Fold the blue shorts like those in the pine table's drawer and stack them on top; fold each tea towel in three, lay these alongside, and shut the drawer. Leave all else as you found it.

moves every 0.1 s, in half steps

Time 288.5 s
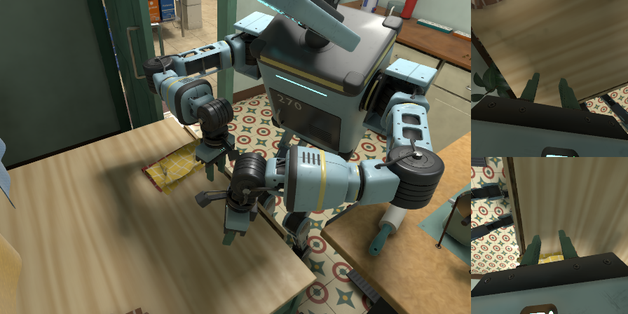C542 R489662408500600501437501422036e442615468 L501663357483598500499499600039e587601355

B511505574
B510505569
B510504562
B509504555
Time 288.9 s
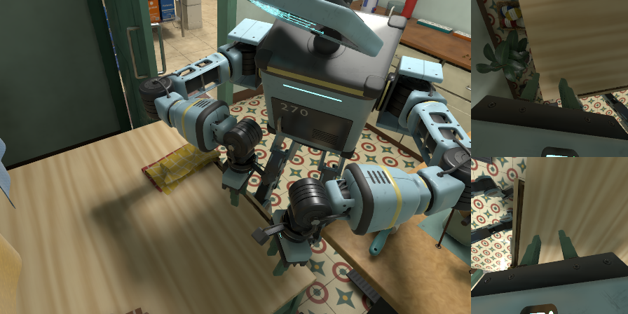C542 R506662388500600501455501411036e447615437 L528663340483598497478499598039e613601356

B507503547
B505502537
B504502526
B503501515
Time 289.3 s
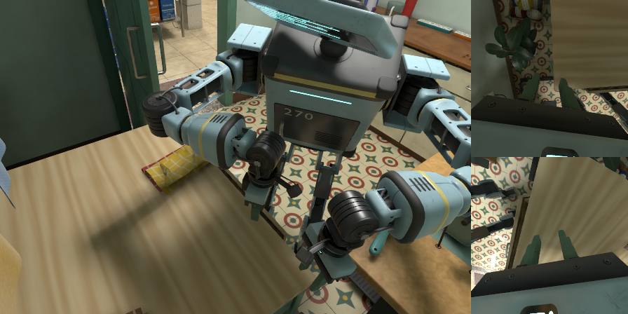C542 R517662378500600501465501406036e453615420 L545663333483598495467499594039e627601359

hold
hold
hold
hold
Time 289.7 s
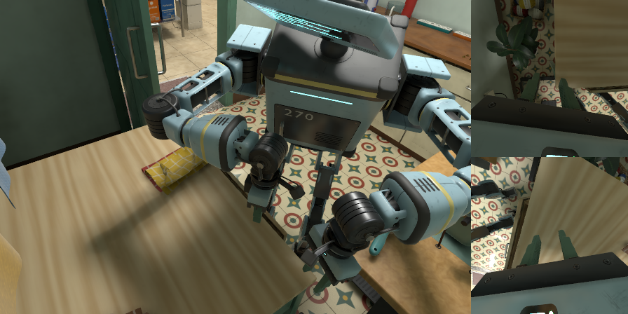C542 R518663377500600501466501406036e453615418 L546663333484598495466499594039e628601359

hold
hold
hold
R470510480494512495494
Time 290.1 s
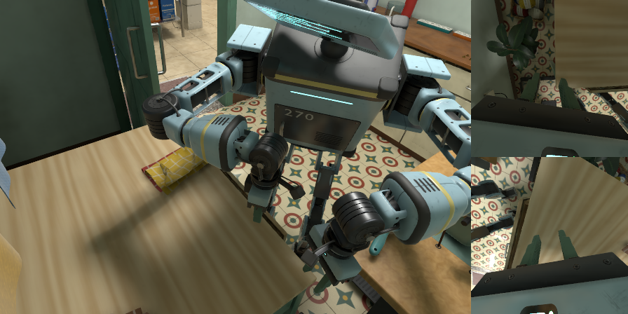C542 R518663377500600501466501406036e453615418 L546663333484598495466499594039e628601359

R442520461489522491500
R427524453487528488500
R429524456487528490500
R429522456487528490500
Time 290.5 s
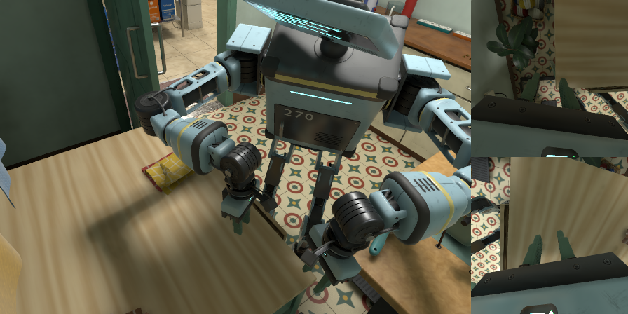C542 R504667368506599492449496414030e446619426 L546663333484598495466499594039e628601359

R429522454485528490500
R427522451485528490500
R427524453487528488500e480510530
R427522453487528488500e483508526
